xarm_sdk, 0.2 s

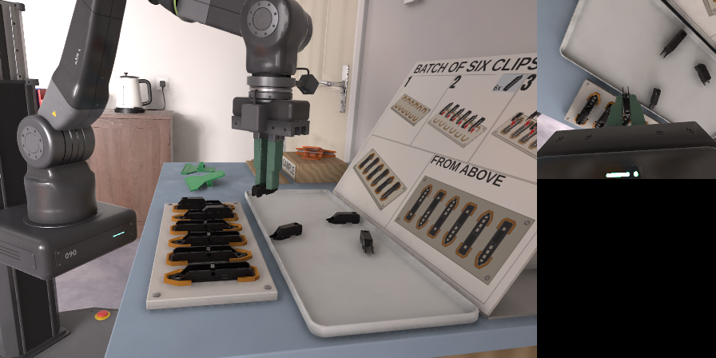R 621 -53 71, 0 0 -100, 98 -21 0, 11. Camera 867 -558 214, -42 87 -24, 89 44 4
arm.set_servo_cartesian([620.9, -53.0, 71.3, 179.8, 0.0, 77.6])
arm.set_gripper_position(81)

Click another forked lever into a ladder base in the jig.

arm.set_servo_cartesian([596.8, -96.5, 68.7, 179.9, 0.0, 59.6])
arm.set_gripper_position(0)
